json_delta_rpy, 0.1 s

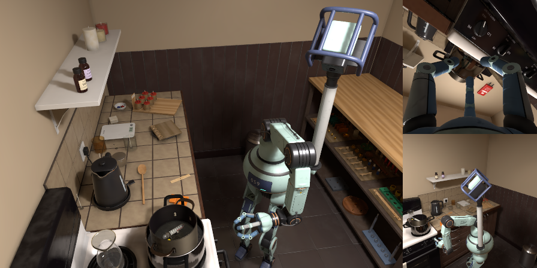R 447 93 914, 76 -64 -10, 63 77 -11, 46, tips 0 -31 147, 27 15 147, -27 15 147. Base. Camera 1212 505 2034, -64 -52 -57, -62 78 -2

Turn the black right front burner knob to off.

{"arm": {"position": {"x": 1.8, "y": -0.3, "z": -18.6}, "rotation": {"roll": -3.9, "pitch": 1.3, "yaw": -0.6}, "grip": 0.33}}
